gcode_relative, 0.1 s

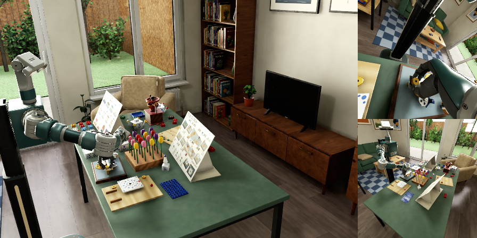R 380 -67 839, 0 0 -100, -91 42 0, 19, tips 15 29 124, 23 64 125, 6 62 124, -10 41 61, -21 39 56. Base. Camera 90 -1713 1787, 39 84 -38, 90 -43 -4

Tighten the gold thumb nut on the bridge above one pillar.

G91 G1 X0.5 Y-0.2 Z0.4 A0.0 B0.2 C11.7 S17.9
